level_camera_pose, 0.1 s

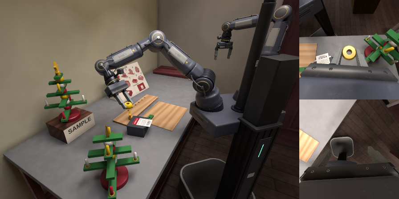R 571 280 1267, 0 100 0, 96 0 28, 110. L -114 379 694, 55 73 -40, -59 1 -81, 38. Base. Camera 656, -1 45 89, 100 1 0
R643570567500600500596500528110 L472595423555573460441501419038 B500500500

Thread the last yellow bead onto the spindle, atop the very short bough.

L468590410547573451427500431029
